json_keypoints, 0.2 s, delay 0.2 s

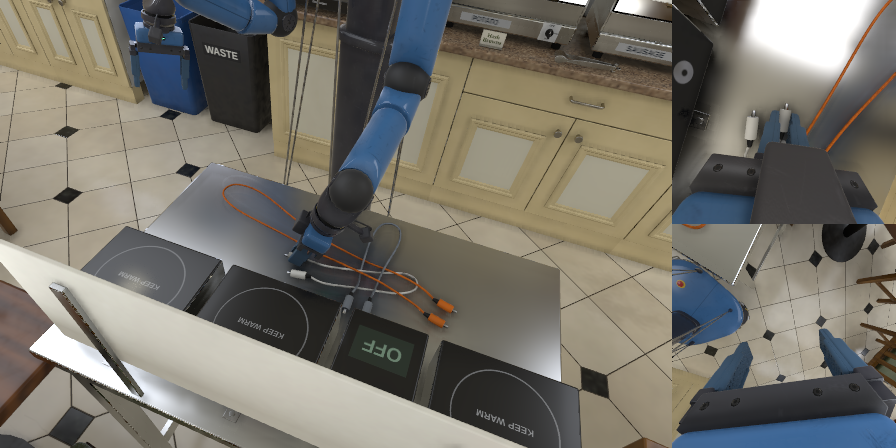R 354 -306 183, 20 -7 -98, 81 -55 20, 94. L 485 193 17, 15 -39 -91, -93 -36 0, 15. Base. Camera 916 510 680, -60 -33 -73, -54 84 7
{"right": {"points": [329.4, -298.6, 300.7, 307.7, -274.8, 171.8, 399.6, -338.0, 195.1]}, "left": {"points": [466.7, 240.5, 126.1, 468.4, 186.8, 17.4, 501.1, 199.6, 17.2]}, "base": [0.0, 0.0, 0.000]}

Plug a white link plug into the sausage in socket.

{"right": {"points": [329.6, -298.8, 300.7, 307.9, -275.0, 171.9, 399.8, -338.2, 195.1]}, "left": {"points": [466.5, 239.4, 133.3, 476.2, 188.6, 24.5, 494.7, 196.2, 24.5]}, "base": [0.0, -0.1, 0.000]}
